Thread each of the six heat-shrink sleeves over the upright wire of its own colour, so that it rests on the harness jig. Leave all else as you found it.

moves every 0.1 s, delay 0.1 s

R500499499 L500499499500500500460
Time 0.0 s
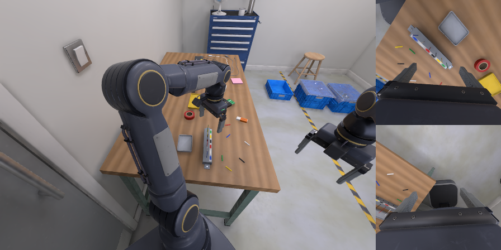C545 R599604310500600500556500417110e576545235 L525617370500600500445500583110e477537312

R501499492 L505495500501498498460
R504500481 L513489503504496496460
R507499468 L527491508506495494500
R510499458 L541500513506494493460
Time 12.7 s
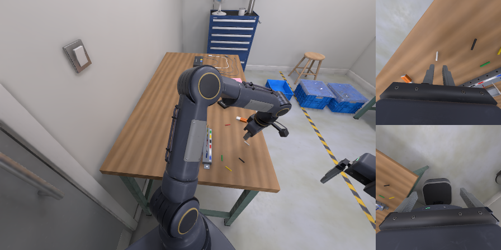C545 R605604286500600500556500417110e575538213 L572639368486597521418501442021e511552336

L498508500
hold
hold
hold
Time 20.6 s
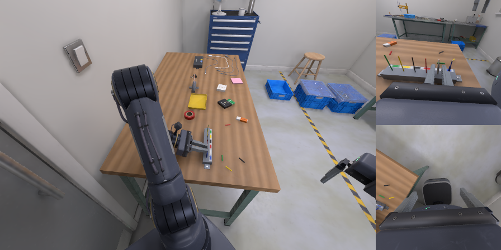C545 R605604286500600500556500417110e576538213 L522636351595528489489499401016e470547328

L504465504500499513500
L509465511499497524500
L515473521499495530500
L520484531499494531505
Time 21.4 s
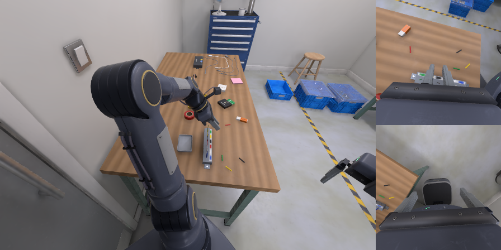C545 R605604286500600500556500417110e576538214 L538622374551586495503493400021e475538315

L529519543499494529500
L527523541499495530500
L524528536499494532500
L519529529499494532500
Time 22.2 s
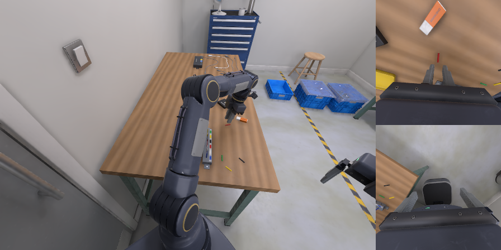C545 R604604286500600500556500417110e575538213 L553641397477597495520500402021e512564348

L498506499
hold
hold
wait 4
L499505499
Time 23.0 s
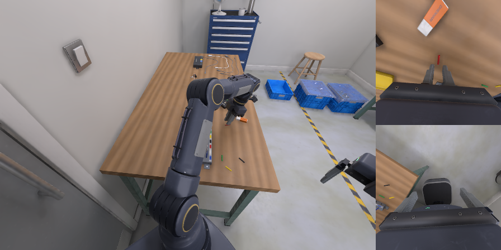C545 R605604286500600500556500417110e575538213 L553642398475597495521500402021e513565348

L499510499
L499511499
L500508499e499505505
L500507499
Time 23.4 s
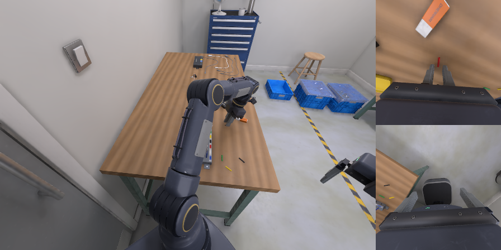C545 R605604286500600500556500417110e575537213 L553646398475597495521500402021e513566349

L499506499500500500480
L500503499
hold
hold
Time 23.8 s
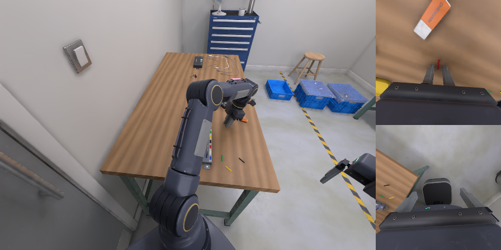C545 R605604286500600500556500417110e576538213 L553648398475597495521500402010e513567350

hold
hold
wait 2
L500491498500500499500
L499480497500501497500
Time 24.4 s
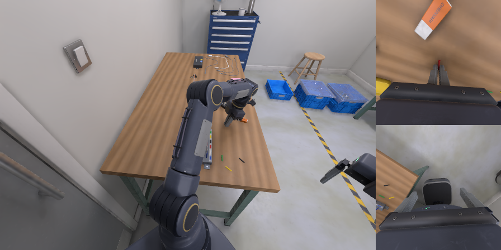C545 R605604286500600500556500417110e576538213 L553648398475597495521500402005e513567350

L496468494501502487500
L492463489501504477500
L485464481501505470500
L480471473501505469500
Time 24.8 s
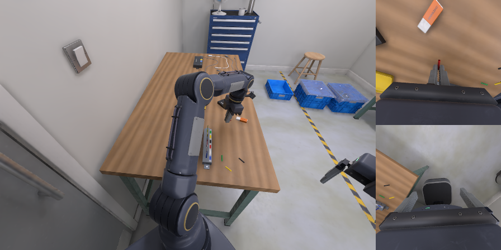C545 R605604286500600500556500417110e576538213 L551635395498600497516497401005e495553341

L475476466501505468500
L472481462501505469500
L470486459501505469500
L469490458501505469500
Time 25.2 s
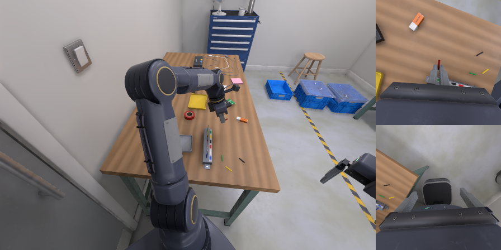C545 R605604286500600500556500417110e576538214 L540626380543590497506494400005e475540318

L470494461501505469500
L472497464501505468500
L476499469501505468500
L481500476501505469500
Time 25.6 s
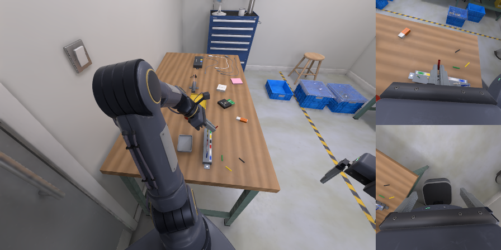C545 R605604286500600500556500417110e576538214 L527625364578562494496495400005e474537310

L487502484502505473500
L493504491502504478500
L497505496501503485500
L499505498500501491500
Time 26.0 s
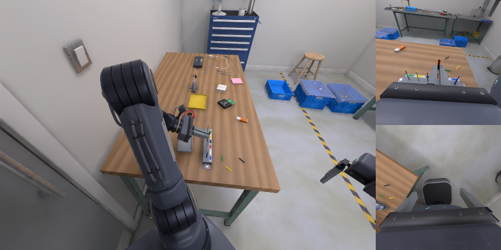C545 R605604286500600500556500417110e576538214 L523626358595531490489500401005e470543323

hold
hold
hold
hold
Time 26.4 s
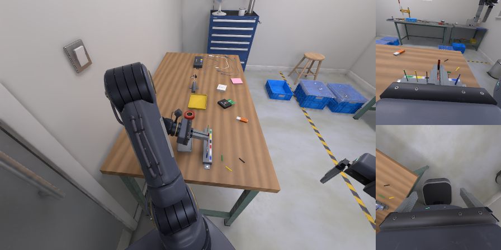C545 R605604286500600500556500417110e576538214 L523627359596526489489500401005e469545325

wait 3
L499500499
L499502499500501501500
L500504498
L500504498500500501500
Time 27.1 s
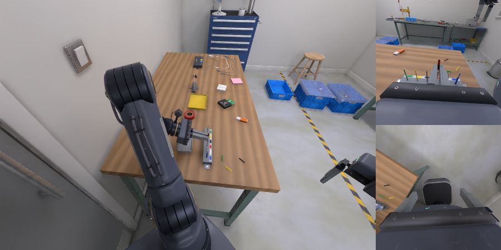C545 R605604286500600500556500417110e576538214 L523628359596527488488500401005e469545326

L500503499
L500502499
L500502499
hold
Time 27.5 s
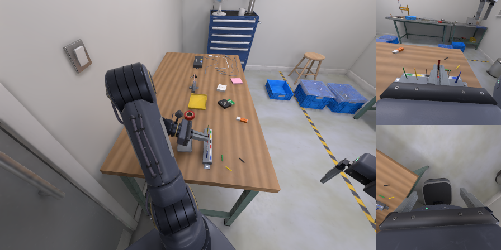C545 R605604286500600500556500417110e576538214 L523630359596527489488500401005e469546327

L499501499
L499501499
L500502499
L500503498
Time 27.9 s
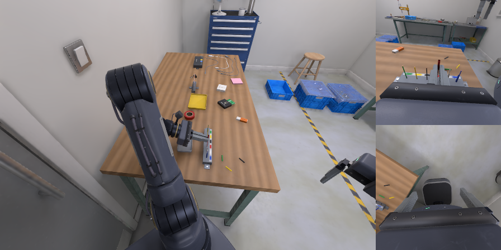C545 R605604286500600500556500417110e576538214 L523631359596527489488500401005e468546327

L500504498
L499504499
L499504499
L499504499
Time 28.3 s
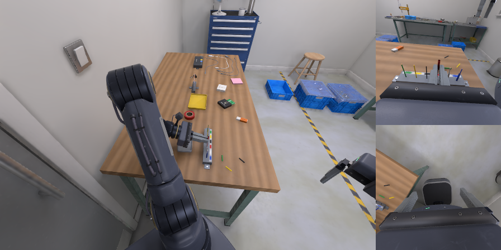C545 R605604286500600500556500417110e576538214 L523633359596527489488500401005e468548329

L500504499
L500504499
L500504499
L500504499
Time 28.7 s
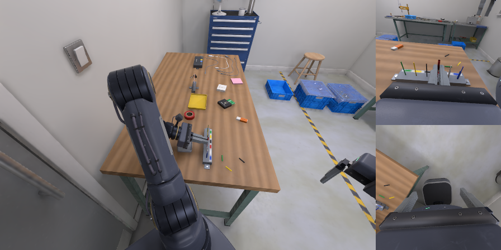C545 R605604286500600500556500417110e576538214 L523635359596527489488500401005e467549331

L500504498
L499504498
L499504499
L500504499
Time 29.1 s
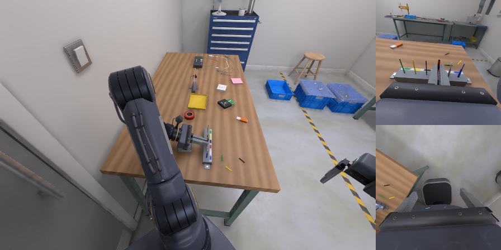C545 R605604286500600500556500417110e576538214 L523637358596527489488500401005e467550332

L500503499500500500511
hold
hold
hold
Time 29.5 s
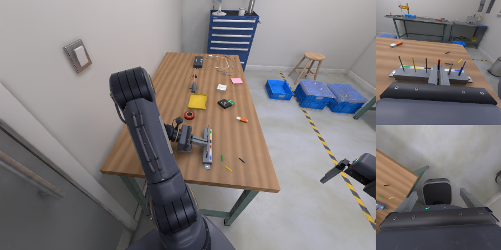C545 R605604286500600500556500417110e576538214 L523638359596527489488500401007e466551333

hold
hold
hold
hold
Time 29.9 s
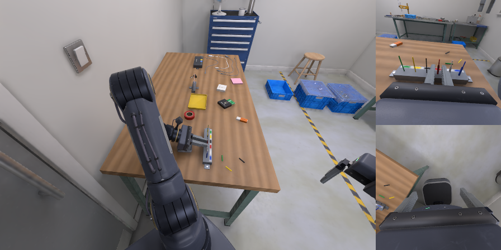C545 R605604286500600500556500417110e576538214 L523638359596527489488500401016e466551333

L500489498502502504500
L502479498505504509500
L508478495510507516500
L514482493513510522500
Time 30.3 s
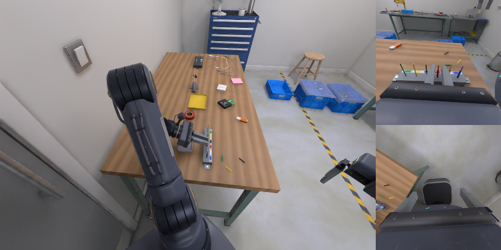C545 R605604286500600500556500417110e576538214 L524632358590541486482506402016e471543323

L520487491514512525500
L526491489515512527505
L531496486515512527500
L533499485515512526500
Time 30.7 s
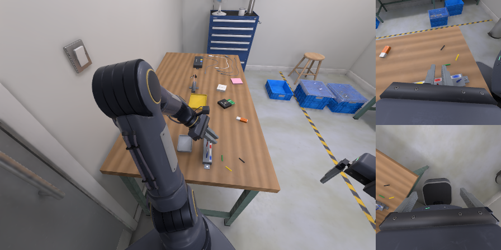C545 R605604286500600500556500417110e576538214 L535628354565575484461515409016e475536306

L534502486514512526500
L533505486514511525500
L531508487514511525500
L529510488515511525500
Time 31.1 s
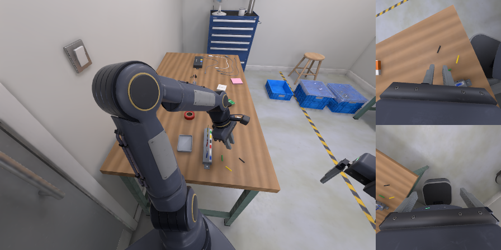C545 R605604286500600500556500417110e576538214 L550631347530595493439513422021e475537313

L524513491515510524500
L521516492516511525500
L513517496514510523500
L506517498512508519500
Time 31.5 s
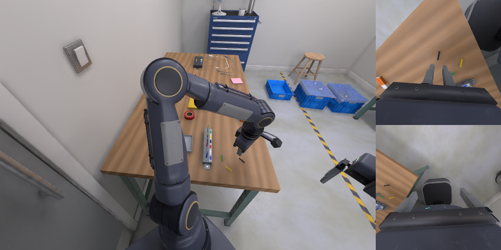C545 R605604286500600500556500417110e576538213 L559637344495599512424504435021e491545331

L501515499508505512500
L500512499504503506500
L498507500
hold
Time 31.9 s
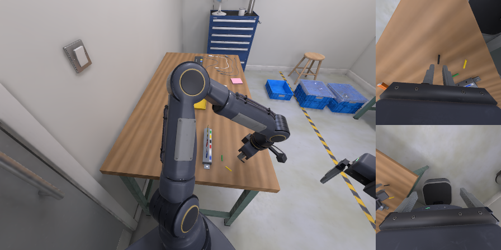C545 R605604286500600500556500417110e575538213 L559643344484597520421500439021e500548335

L499500499
hold
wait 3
L500504500
L500509500
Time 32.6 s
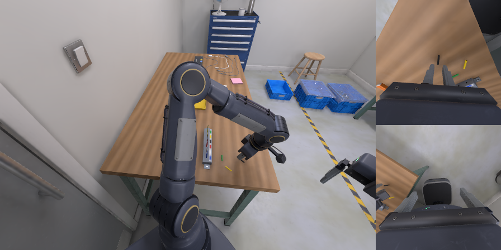C545 R605604286500600500556500417110e576538214 L559643344484597520421500439021e500549335

L500510500
L500508499
L499507499
L499505499501500500480
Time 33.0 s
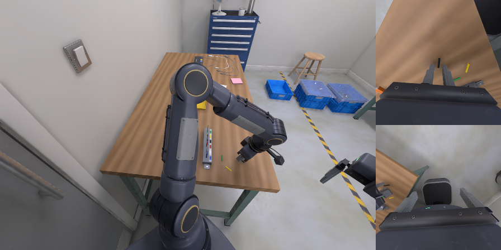C545 R605604286500600500556500417110e576538214 L559647344484597520421500439021e502550337

L500503499
L500500499500500500500
hold
hold
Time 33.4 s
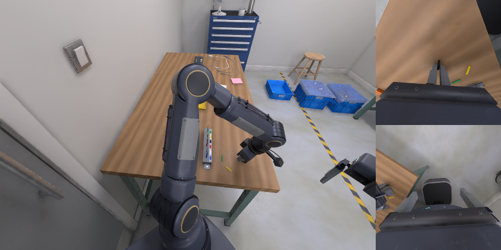C545 R605604286500600500556500417110e576538214 L559648344484597521421500439005e502550337

hold
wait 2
L499490499500499499500
L499479500498498497500
L496468502493495488500
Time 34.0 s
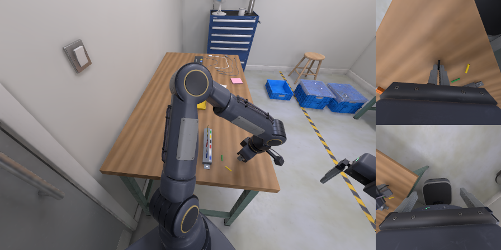C545 R605604286500600500556500417110e576538213 L559644344486597519422501438005e499548335

L490463505488491479500
L481466508485489474500
L476472512484488473500
L472478516484488473500
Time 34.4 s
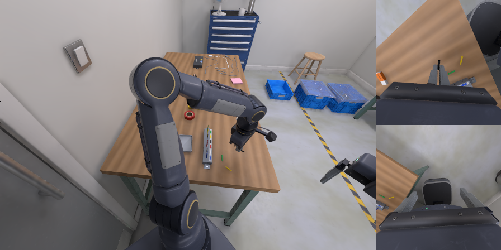C545 R605604286500600500556500417110e576538214 L552631348519598499434512425005e478539318

L469482519485488473500
L466487520486488473500
L465489521485488473500
L467492521485488473500
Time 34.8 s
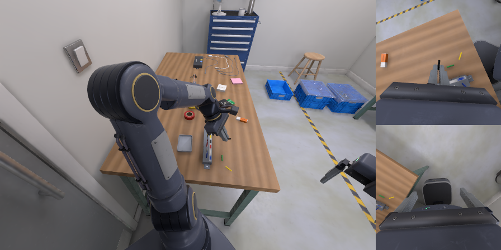C545 R605604286500600500556500417110e576538214 L538625357556581486456516412005e475536306

L469496520485488472500
L473499516486488472500
L477501513485488472500
L485503508487490476500
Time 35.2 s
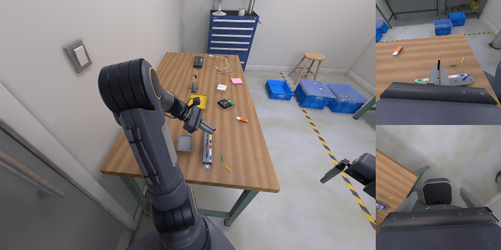C545 R605604286500600500556500417110e576538214 L526624365586548485478508403005e473540318

L493504504490492480500
L498505500493495486500e488515520
L500505499495497492500
L500503498
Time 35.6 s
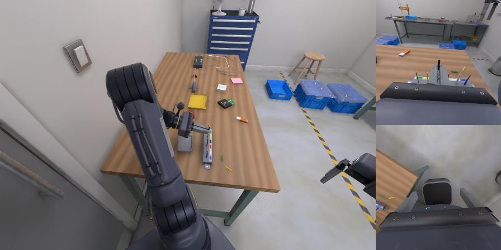C545 R605604286500600500556500417110e576538213 L524626366596527489488501401005e468547328

hold
hold
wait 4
L500500499
L500502499500500501500
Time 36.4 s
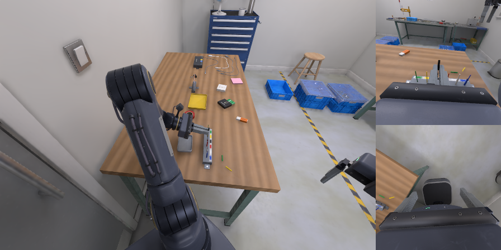C545 R605604286500600500556500417110e576538214 L524627366596526489488500401005e468547328

L500503499
L499504498
L499504498
L500502499
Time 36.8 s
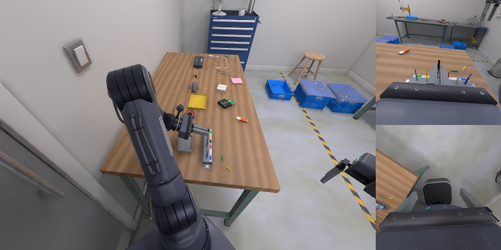C545 R605604286500600500556500417110e576538214 L524629366596527489488500401005e468548329

L500501499
L500501499
L500501499
L500501499
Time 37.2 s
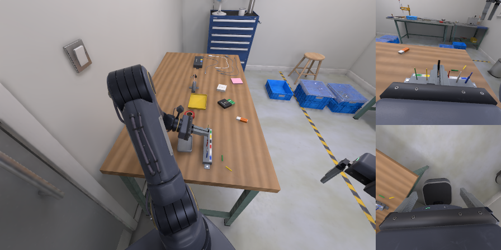C545 R605604286500600500556500417110e576538214 L524630366596527489488500401005e467548330

L500502499
L499503498
L499504498
L500504499
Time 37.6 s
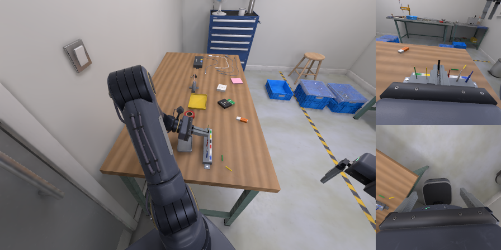C545 R605604286500600500556500417110e576538214 L524631366596527489488500401005e467549331

L500504499
L500504499
L500504499
L500504499
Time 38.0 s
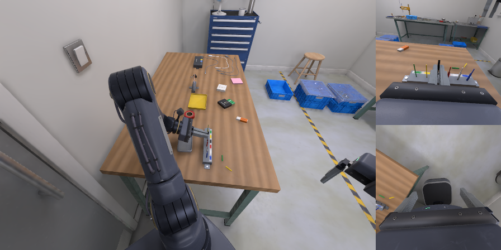C545 R605604286500600500556500417110e576538214 L524633366596527489488500401005e467550332

L500504499
L499504499
L499504499
L500504499
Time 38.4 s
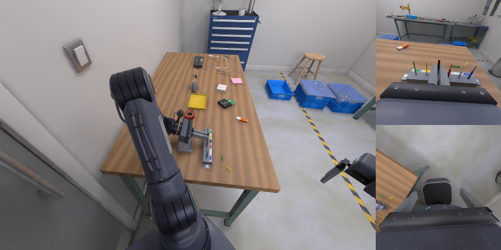C545 R605604286500600500556500417110e576538214 L524636366596527489488500401005e466552334

L500504498
L500504498
L499504499501500501511
hold
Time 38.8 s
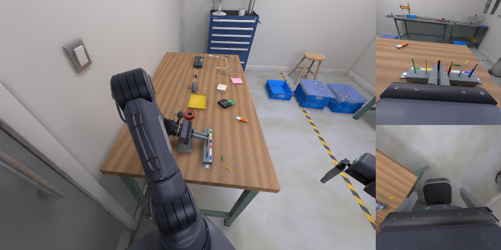C545 R605604286500600500556500417110e576538214 L524638366595528489488500401005e466553335

L500499499500500500500
hold
hold
hold
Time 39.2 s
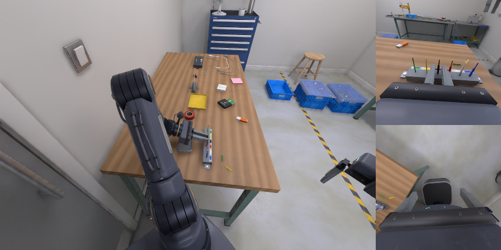C545 R605604286500600500556500417110e576538214 L524638366595528489488500401016e466553335

hold
hold
L500486499501500501500
L500472498502501503500
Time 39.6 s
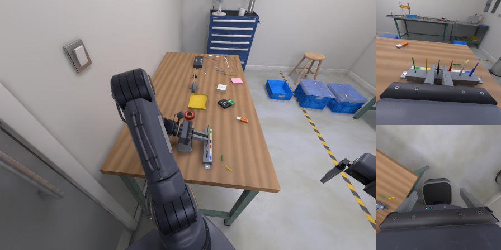C545 R605604286500600500556500417110e576538213 L524636366595528489488500401016e466551333

L502464494506505512500
L505464490510508521500
L509472483513510526500
L512484477513510527505
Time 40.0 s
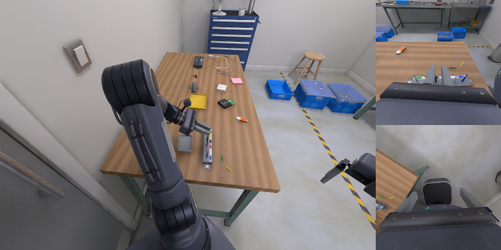C545 R605604286500600500556500417110e576538214 L526622362583554485477509403016e474538313

L515495473513510528500
L517502469514511529500
L518510467514511528500
L518515466513510528500e501497479
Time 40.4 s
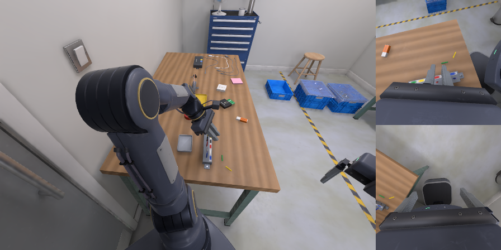C545 R605604286500600500556500417110e576538214 L533623350551585489457514411021e475533295

L517520467513510528500e502499495
L515523470513510528500
L512523475512510526500
L509520483511509522500
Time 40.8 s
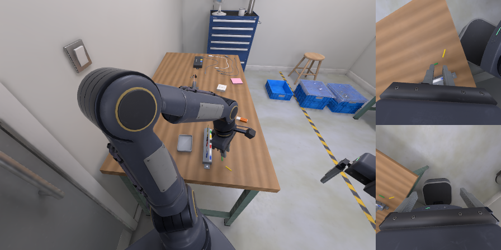C545 R605604286500600500556500417110e576538214 L540632337511599502439508421021e475535302

L507518489511508520500e506529584
L505517494511507518500
L503516497509506515500
L501513499506503509500
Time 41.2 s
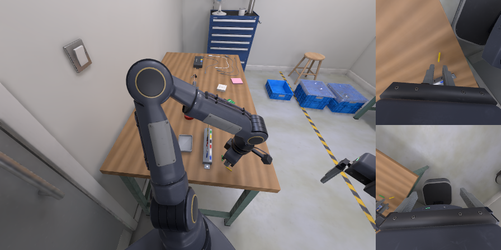C545 R605604286500600500556500417110e576538213 L542640334485598516429501429021e482546332

L499508499503501504500
hold
L499500499
hold
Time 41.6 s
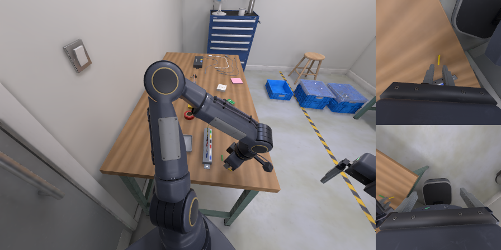C545 R605604286500600500556500417110e576538213 L542643334482597519429500430021e485548335

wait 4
L499505499
L499510499500499500500
L500510499
L500508499
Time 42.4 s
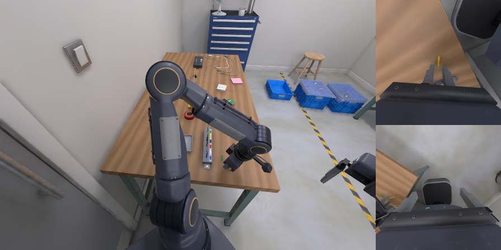C545 R605604286500600500556500417110e576538214 L542645334482597519429500429021e487550337

L499507499
L499505500500500500480
L500502500
hold
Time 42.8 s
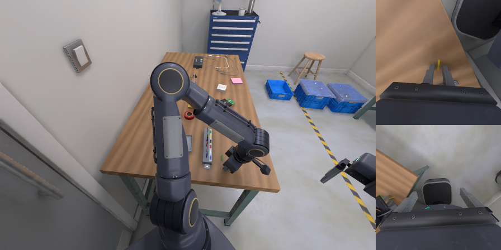C545 R605604286500600500556500417110e576538214 L542648334481597518429500429021e488551339

hold
hold
hold
hold
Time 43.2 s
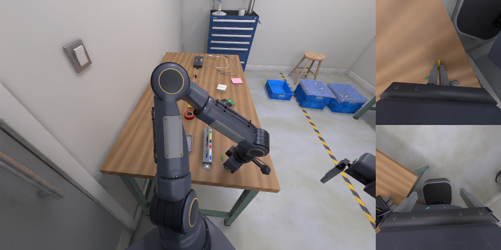C545 R605604286500600500556500417110e576538214 L542648334482597519429500429005e488551339

hold
L499491498499499499500
L498480499498499497500e484490486
L497472503495497490500
L495469506492494484500
